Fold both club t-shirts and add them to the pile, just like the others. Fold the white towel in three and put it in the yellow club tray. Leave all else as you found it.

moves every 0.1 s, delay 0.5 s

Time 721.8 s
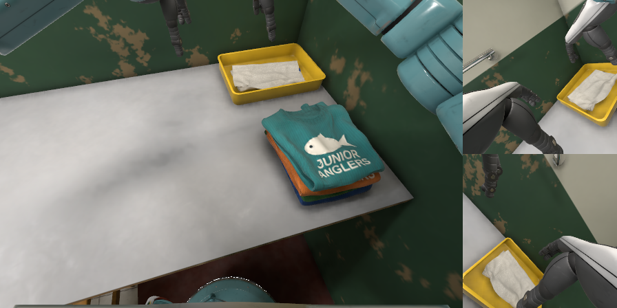C556 R520556385516598515478488597094t515493624i522601626m504601626e569534306 L473556370516598515497516401093t515507624i521399626m504399625e409535300 E500556

L500502502 B471503517
B485501509
hold
hold
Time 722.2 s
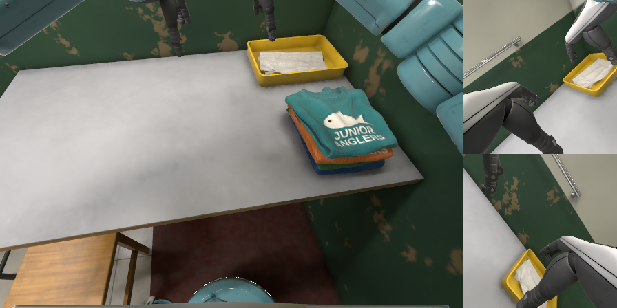C555 R520556385516597516478488597094t515493624i522601626m504601626e568534305 L473556370516597516497517401093t515507624i521399626m504399625e408536298 E500556

hold
hold
hold
hold
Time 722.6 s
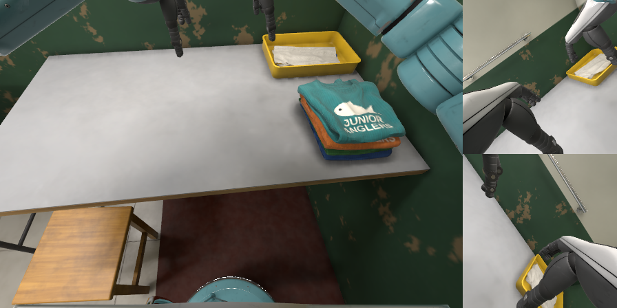C555 R520556385516597516478488597094t515493624i522601626m504601626e568534305 L473556370516597516497517401093t515507624i521399626m504399625e408536298 E500556

hold
hold
hold
hold
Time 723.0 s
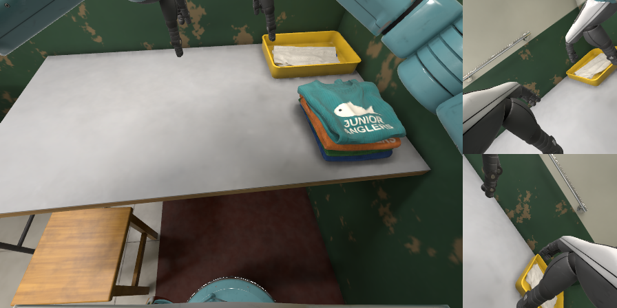C555 R521556385516598516478488597094t515493624i522601626m504601626e568534305 L473556370516597516497516401093t515507624i521399626m504399625e408536297 E500556

hold
hold
hold
hold
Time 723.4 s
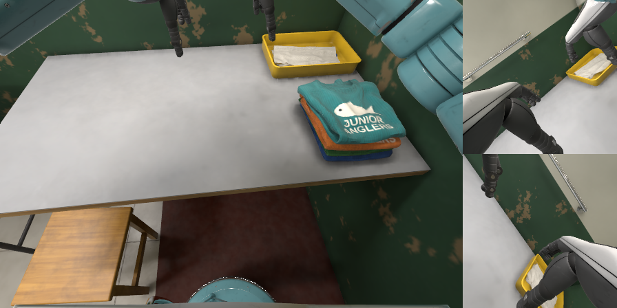C555 R520556385516598516478488597094t515493624i522601626m504601626e568534305 L473556370516597516497516401093t515507624i521399626m504399625e408536297 E500556

hold
hold
hold
hold
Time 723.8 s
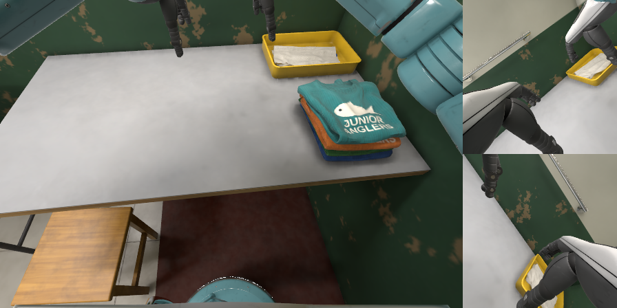C555 R520556385516598516478488597094t515493624i522601626m504601626e568534305 L473556370516598516497516401093t515507624i521399626m504399625e408536297 E500556

done
